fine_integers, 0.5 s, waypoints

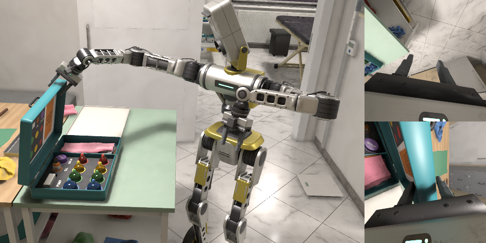R 513 -666 335, 44 -51 -73, 48 -56 68, 54. L 341 162 262, 26 -4 -97, 16 99 0, 60. Base. Camera 1491 698 955, -75 -50 -43, -57 82 5
51295,-66555,33458,22715,8416,3315,5367,34128,16211,26245,2316,28687,-282,6030,0,0,0

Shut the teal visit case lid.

47970,-62005,32772,22786,8458,3253,5338,34135,16197,26254,2188,28695,-264,6030,1,-1,-4
